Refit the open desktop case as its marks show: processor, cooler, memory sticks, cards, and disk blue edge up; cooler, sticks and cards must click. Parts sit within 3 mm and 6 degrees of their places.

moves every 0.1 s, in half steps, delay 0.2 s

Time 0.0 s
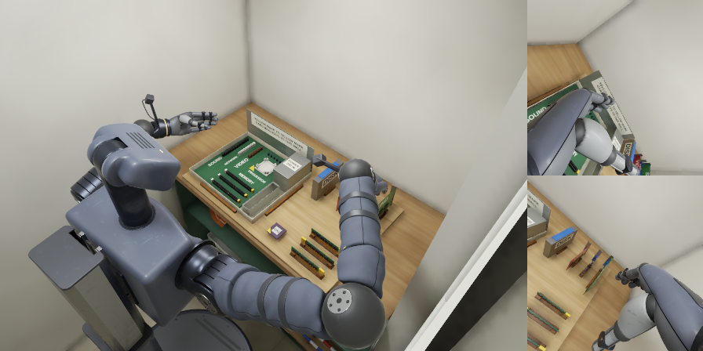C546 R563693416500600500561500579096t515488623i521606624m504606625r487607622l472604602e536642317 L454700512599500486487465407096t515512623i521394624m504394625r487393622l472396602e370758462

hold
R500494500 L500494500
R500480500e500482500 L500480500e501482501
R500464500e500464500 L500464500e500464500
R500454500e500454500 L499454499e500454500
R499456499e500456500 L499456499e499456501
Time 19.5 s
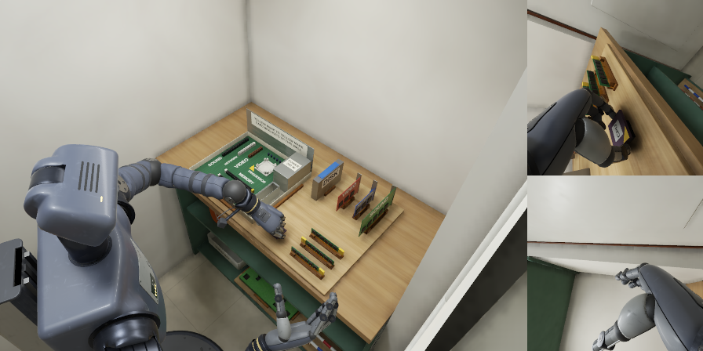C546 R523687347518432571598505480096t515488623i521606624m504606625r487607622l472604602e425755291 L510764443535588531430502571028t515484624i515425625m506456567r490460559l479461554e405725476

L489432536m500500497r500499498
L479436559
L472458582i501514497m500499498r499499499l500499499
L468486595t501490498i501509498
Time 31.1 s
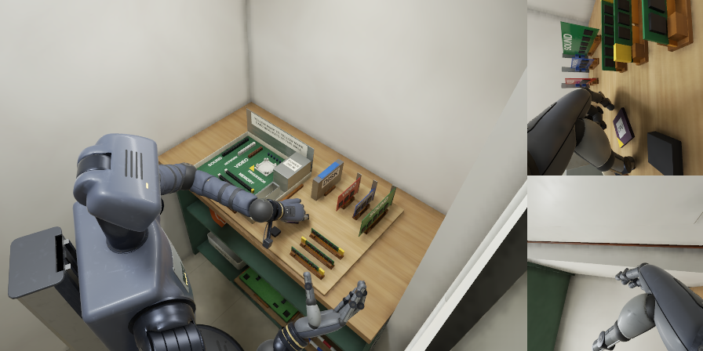C546 R539687354518432571598505480096t515488623i521606624m504606625r487607622l472604602e442755298 L524766461501579561400500500057t515504623i515407625m507456572r490459563l478460556e433731476

Lt500495501r500501502l501501502
L500498500t500492501i500508500r500501501l501500501
L500488500494500501500t501488500i501512500m500500497r500500497l501500498
L501478502487502501500t500497500i500498500m500500501r500500501l500500501
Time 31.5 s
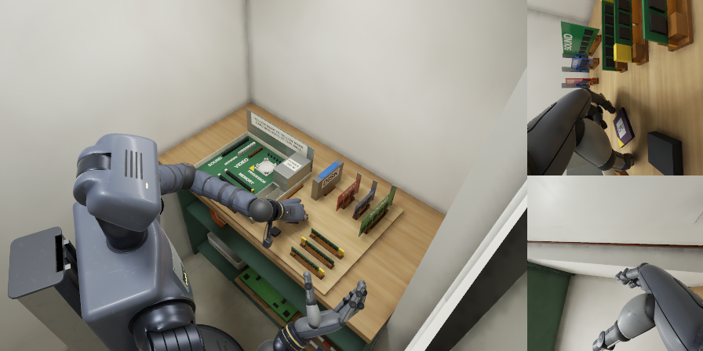C546 R539687354518432571598505480096t515488623i521606624m504606625r487607622l472604602e442755298 L524766461501579561400500500048t515497624i515413625m507457574r490459565l478461559e433731476

L501476504475504502500r500500501
L499484504470504503500l500500502e486476523
L500492502
hold
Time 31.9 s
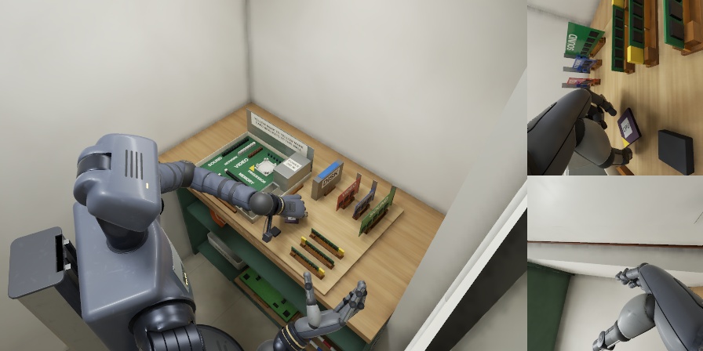C546 R539687354518432571598505480096t515488623i521606624m504606625r487607622l472604602e441755298 L525762461501586550400499502042t515493624i515414625m507457574r490460566l478461559e431727479

hold
L500496500487502501500
L499492504475504502500
L501490506467506502500
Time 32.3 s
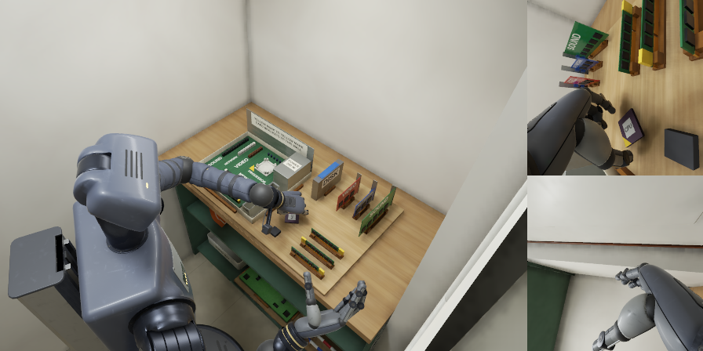C546 R539687354518432571598505480096t515488623i521606624m504606625r487607622l472604602e441755298 L525762461500589545400499503044t515494624i515413625m507457574r490460566l478461559e431726480

L501490506461506501500
L501488504459506500500
L501490506461506501500
L501490504469506501500
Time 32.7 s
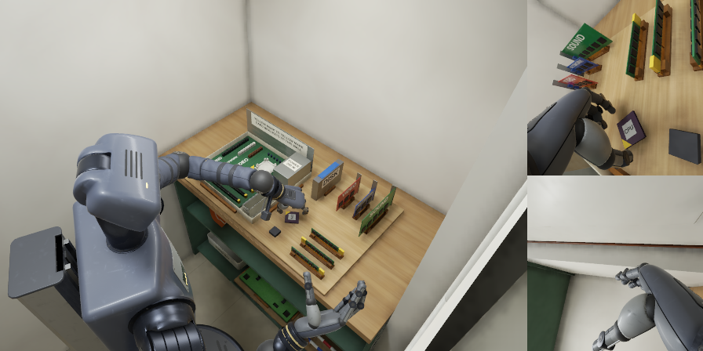C546 R539687354518432571598505480096t515488623i521606624m504606625r487607622l472604602e441755298 L525760461500598521400499507044t515494624i515413625m507457574r490460566l478461559e426722484

L500494502477504501500
L500496502487502501500
hold
hold
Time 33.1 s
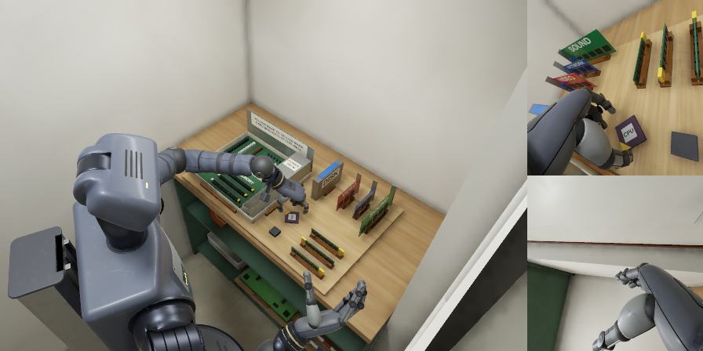C546 R539687354518432571598505480096t515488623i521606624m504606625r487607622l472604602e441755298 L525759461500600500401500511044t515494624i515413625m507457574r490460566l478461559e424720485

hold
Li500499500
Lt500504501i500495501
Lt500510500i500491500
Lt500514499i500486499
Li500490499
Lt500509498
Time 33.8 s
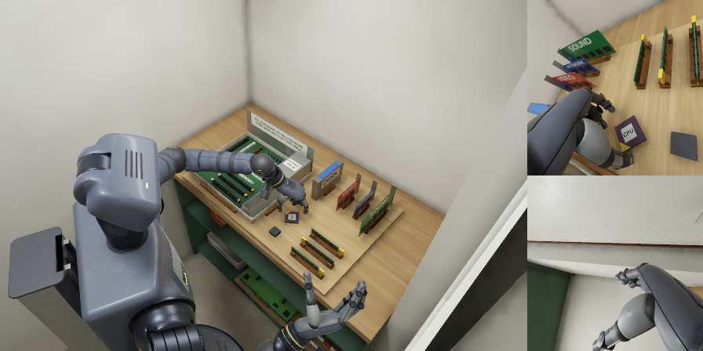C546 R539687354518432571598505480096t515488623i521606624m504606625r487607622l472604602e441755298 L525759461500600500401500511054t515500625i515406626m507457574r490460566l478461559e424720485

Lt500506499i500496499
hold
hold
hold
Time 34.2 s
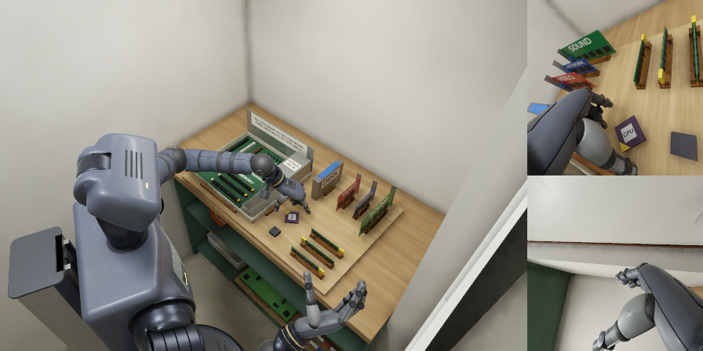C546 R539687354518432571598505480096t515488623i521606624m504606625r487607622l472604602e441755298 L525759461500600500401500511070t515512623i515396624m507457574r490460566l478461559e424720485

hold
Lt500488502i500508502
Li500511502
Lt500486501i500512501
Lt500491496i500506499
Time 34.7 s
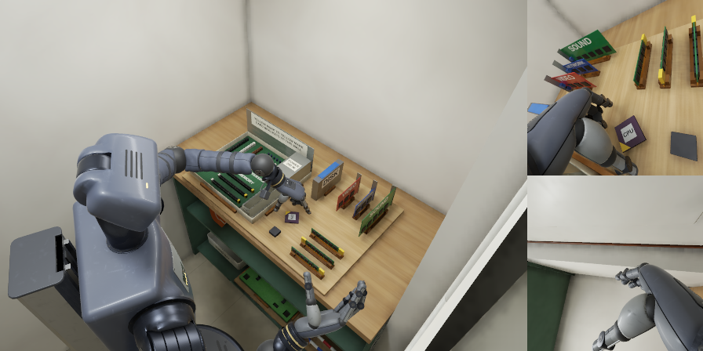C546 R539687354518432571598505480096t515488623i521606624m504606625r487607622l472604602e441755298 L525759461500600500401500511059t515504625i515403626m507457574r490460566l478461559e424720485

Lt500491491
Lt500492489i500507490
Lt500497495i500508489
Lt500497494i500504492
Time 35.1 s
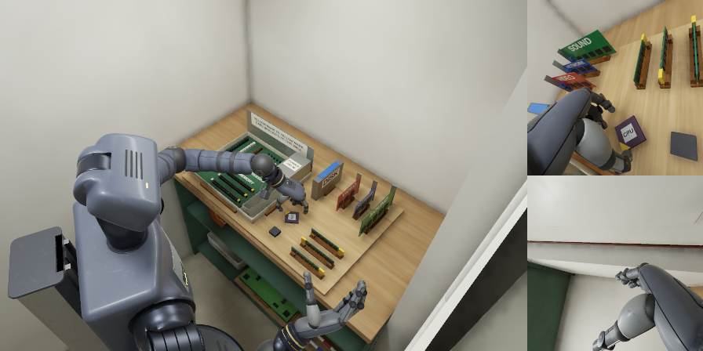C546 R539687354518432571598505480096t515488623i521606624m504606625r487607622l472604602e441755298 L525759461500600500401500511042t515491617i515412624m507457574r490460566l478461559e424720485

Lt500498497i500500497
Lt500494496i500501502m500500499r500500499l500500499
Lt500500499i500501497m499500500r500500501l501500500
hold
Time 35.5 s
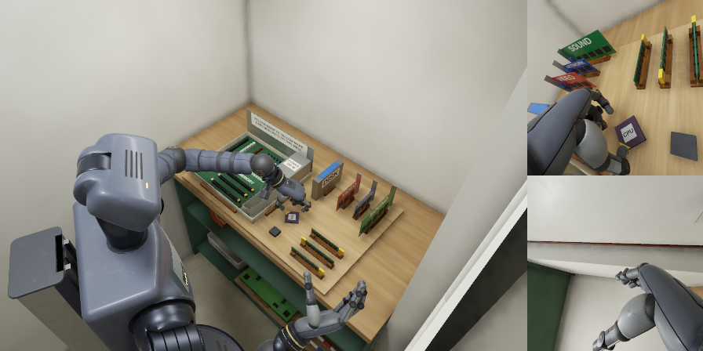C546 R539687354518432571598505480096t515488623i521606624m504606625r487607622l472604602e441755298 L525759461500600500401500511035t515487612i515417616m507457574r490460566l478461559e424720485

Li500500496r500500501
hold
hold
L500520498
L499540496
